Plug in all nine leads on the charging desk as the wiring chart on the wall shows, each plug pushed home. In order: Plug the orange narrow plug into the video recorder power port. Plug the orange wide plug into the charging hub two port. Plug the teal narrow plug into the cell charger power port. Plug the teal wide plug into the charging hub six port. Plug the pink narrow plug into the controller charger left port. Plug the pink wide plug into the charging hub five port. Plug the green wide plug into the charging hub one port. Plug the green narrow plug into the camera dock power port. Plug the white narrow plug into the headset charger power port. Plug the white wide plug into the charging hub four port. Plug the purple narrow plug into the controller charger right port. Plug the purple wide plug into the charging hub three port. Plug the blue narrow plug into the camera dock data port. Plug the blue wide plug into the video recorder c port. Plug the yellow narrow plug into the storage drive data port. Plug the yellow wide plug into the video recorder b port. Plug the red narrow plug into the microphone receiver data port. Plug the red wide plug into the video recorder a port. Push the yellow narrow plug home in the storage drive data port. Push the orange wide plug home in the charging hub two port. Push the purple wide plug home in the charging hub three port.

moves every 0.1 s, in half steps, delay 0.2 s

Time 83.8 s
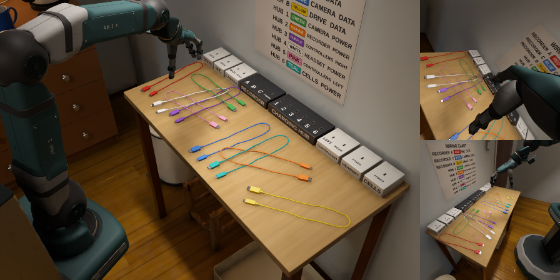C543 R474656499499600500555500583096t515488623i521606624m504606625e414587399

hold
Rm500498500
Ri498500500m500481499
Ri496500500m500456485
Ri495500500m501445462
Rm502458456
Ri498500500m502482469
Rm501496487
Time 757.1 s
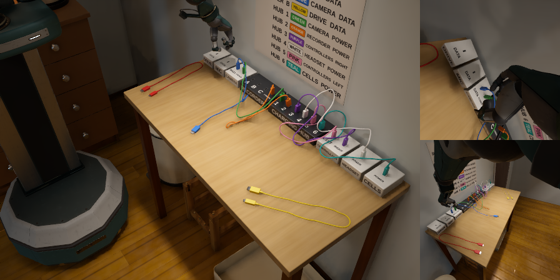C543 R502691570506590456566529569015t517526606i517568608m506544574e403598559

R455508483487476528500
R455508489489476526500
R456506493491474527500
R455506499491474527500
R455506505494472525500
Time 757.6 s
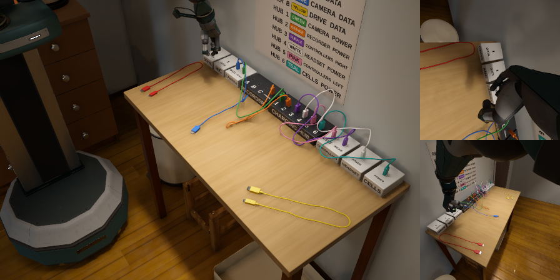C543 R490693565497584446539551577015t517526606i517568608m506544574e403599559

R454508509494472525500
R456508512496472526500
R455506514496472524500
R455506514498472524500
R455506514498472524500
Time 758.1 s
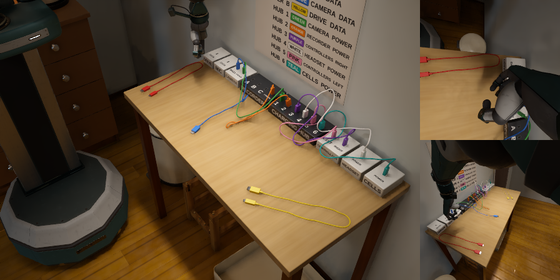C543 R478695566493580440506561579015t517526606i517568608m506544574e403601561

R455506514498472526500
R455506514500474527500
R457506514500474525500
R455506516500472525500
R455506514502472525500
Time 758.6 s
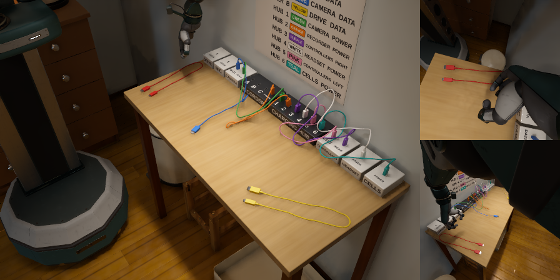C543 R466696570492577437471559575015t517526606i517568608m506544574e402604565

R455506514502474525500
R457506514502474525500
R455506514503474528500
R456506512503474528500
R456504512505474528500
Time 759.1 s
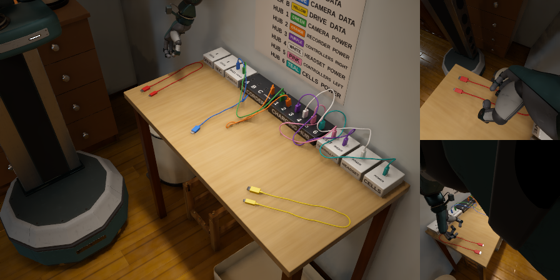C543 R454698574491576436441547565015t517526606i517568608m506544574e402607570

R455504514506474526500
R455506514506476526500
R455506514505476528500
R456506512507476529500
R458506512507478529500
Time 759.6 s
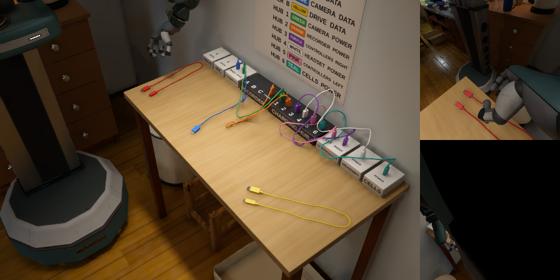C543 R442699578487577437417526550015t517526606i517568608m506544574e401610574

R456506512507478529500
R460504513508480527500
R473502508504488517500
hold
hold
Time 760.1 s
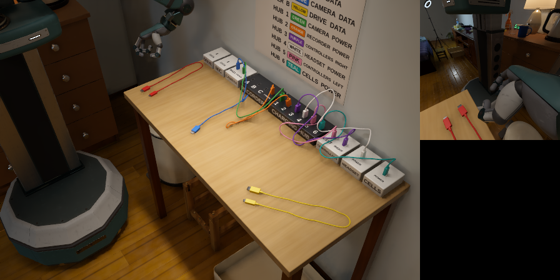C543 R431701582480577439405501532015t517526606i517568608m506544574e399614579

R500500498500500500500
B500500499
B500500494
B500500488
B500500488
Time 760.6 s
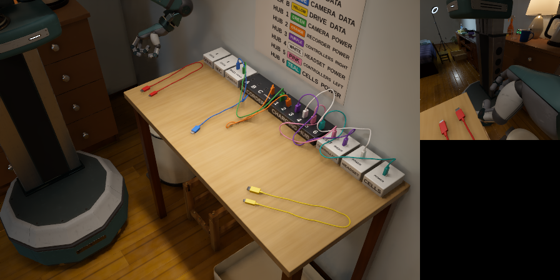C543 R430701581479576439405500532015t517526606i517568608m506544574e399615578

B502500494
B508500499
B518500501
B529500501
B539500500
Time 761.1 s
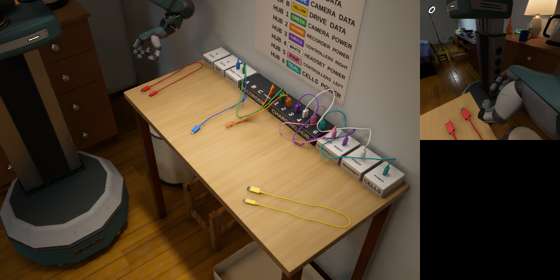C543 R432701577478576439406500535015t517526606i517568608m506544574e402615573

B547500500
B555500501
B561500501
B565500500
B567500500
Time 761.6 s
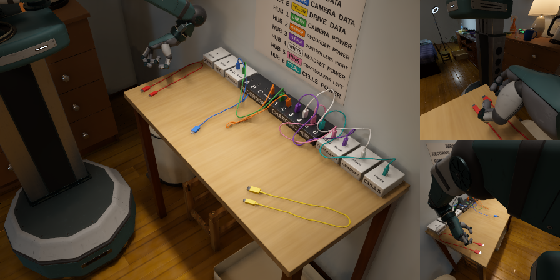C543 R445701557478576439406500534015t517526606i517568608m506544574e416615552

B569500500
B569500501
B567500501
B563500500
B557500500
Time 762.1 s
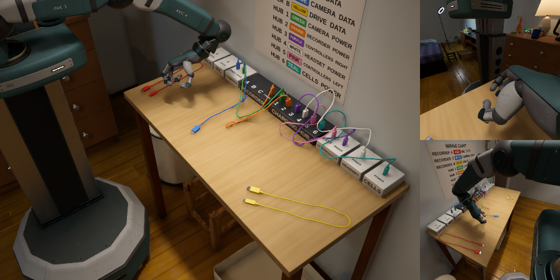C543 R466701527478576439406500534015t517526606i517568608m506544574e437615522

B551500500
B543500500
B533500500
B523500500
B513500500
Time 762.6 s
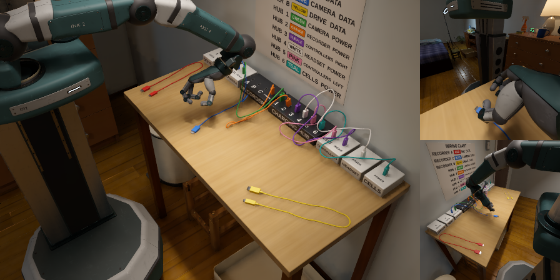C543 R481701503478577440406500534015t517526606i517568608m506544574e451615501

hold
hold
hold
hold
hold
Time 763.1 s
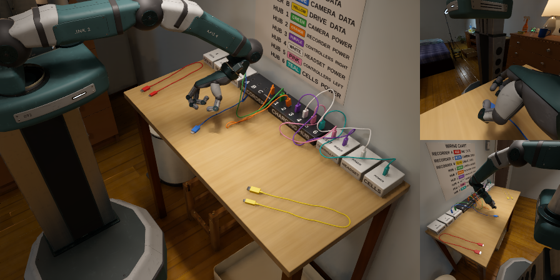C543 R484701500478576439406500534015t517526606i517568608m506544574e453615498

R496540509500498500500
R492576519500494500500
R491580521
R493558515500496500500
R494530507
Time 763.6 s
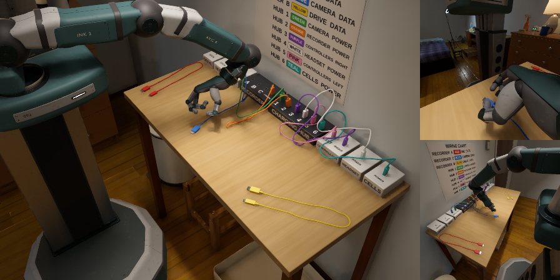C543 R483711502479576439405500532015t517526606i517568608m506544574e451628500

hold
hold
hold
hold
hold
R502500500
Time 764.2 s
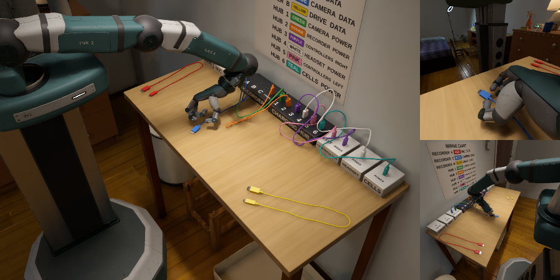C543 R482716504480576439405500531015t517526606i517568608m506544574e450632500

hold
R500500498
hold
hold
hold
R485512495498502502500
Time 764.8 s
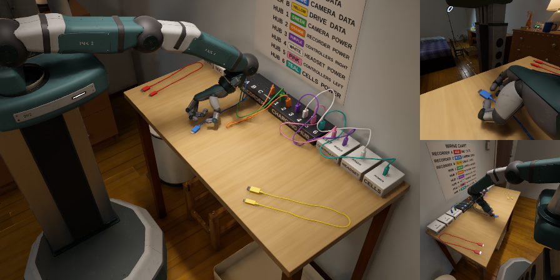C543 R482716504480576439405500531015t517526606i517568608m506544574e450633500

R472524488493504503500
R478526489494504501500
R491522494
R497518497
R498512500
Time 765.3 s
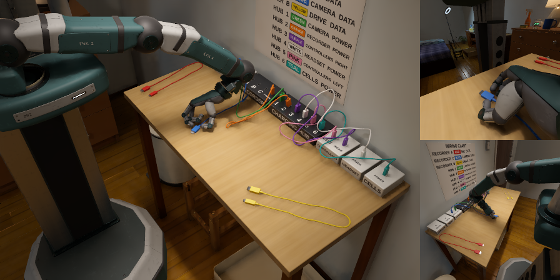C543 R478721502478574437406500533015t517526606i517568608m506544574e450634500

R500506500
hold
Rt499501500
hold
Rt500505501i500495501
hold
